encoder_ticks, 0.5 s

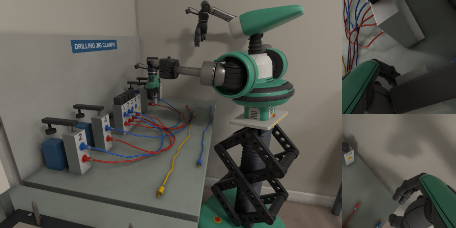R joints 146 29 -102 80 -73 108 -89, 480 -124 1278, -14 23 -96, 69 -67 -26, 25, tips 15 27 124, 24 67 125, 6 67 125, -10 40 66, -21 39 59. L joints 100 23 -93 56 -90 105 -18, 611 182 961, 23 -30 -93, 60 -71 38, 25, tips 15 -27 124, 23 -67 125, 7 -67 125, -10 -41 65, -21 -39 59. Torso joints 246. Base. Camera -357 1002 1310, 65 -67 -35, -72 -69 0
3712,2380,887,2956,1221,3277,1040,25,15,27,124,24,67,125,6,67,125,-10,40,66,-21,39,59,3189,2313,991,2688,1020,3240,1845,25,15,-27,124,23,-67,125,7,-67,125,-10,-41,65,-21,-39,59,246,0,0,2048

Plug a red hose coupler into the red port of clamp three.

3713,2380,888,2956,1222,3277,1040,25,15,27,124,24,67,125,6,67,125,-10,40,66,-21,39,59,3223,2340,996,2764,1050,3270,1896,25,15,-27,124,23,-68,125,7,-67,125,-10,-40,66,-21,-39,59,245,0,0,2048
